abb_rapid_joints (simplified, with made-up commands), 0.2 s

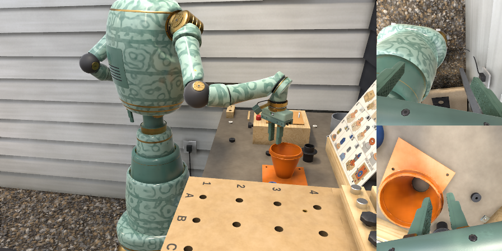R joints -31 43 42 106 93 -115 21, 215 -572 854, 1 1 -100, -1 100 1, 26. L joints -57 -10 16 129 39 -78 113, 45 266 728, 6 -10 -99, 91 40 1, 110. Torso joints 363. Base. Camera -647 -1344 1395, 49 78 -39, 84 -54 -4
T_ROB_R: MoveAbsJ [-31.4,43.0,41.8,105.9,92.8,-115.1,21.4], v10, fine, tool0;
T_ROB_R: g_MoveTo 25.7;
T_ROB_L: MoveAbsJ [-56.6,-9.8,15.6,128.9,39.3,-77.6,112.8], v10, fine, tool0;
T_ROB_L: g_MoveTo 110.0;
Set_torso [362.9];
Set_base [0.0,0.0,0.0];

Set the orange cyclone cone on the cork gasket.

T_ROB_R: MoveAbsJ [-29.9,41.9,40.1,104.2,89.9,-113.2,18.7], v80, fine, tool0;
